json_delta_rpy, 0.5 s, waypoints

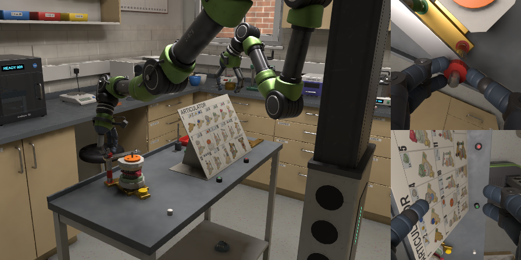R 426 -392 333, 0 0 -100, -100 -3 0, 61, tips 0 -40 146, 12 39 147, -12 38 147. L 658 82 137, 3 -12 -99, -31 94 -13, 19, tips 0 20 145, 12 -16 146, -12 -16 146. Base. Camera -249 917 590, 52 -81 -29, -84 -54 2

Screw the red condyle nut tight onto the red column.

{"right": {"position": {"x": 0.4, "y": 0.8, "z": 0.1}, "rotation": {"roll": -0.1, "pitch": 0.0, "yaw": 0.6}, "thumb": {"thumb_x": 0.0, "thumb_y": -0.3, "thumb_z": 0.0}, "index": {"index_x": 0.0, "index_y": 0.4, "index_z": 0.0}, "middle": {"middle_x": 0.0, "middle_y": 0.4, "middle_z": 0.0}}, "left": {"position": {"x": 3.1, "y": -0.3, "z": 0.2}, "rotation": {"roll": 0.3, "pitch": -0.1, "yaw": -69.4}, "grip": 0.03, "thumb": {"thumb_x": 0.0, "thumb_y": -6.5, "thumb_z": -1.7}, "index": {"index_x": 0.0, "index_y": 3.2, "index_z": -1.2}, "middle": {"middle_x": 0.0, "middle_y": 2.1, "middle_z": -0.4}}, "base": {"forward": 0.1, "left": 0.2, "turn_left": 0.0}}
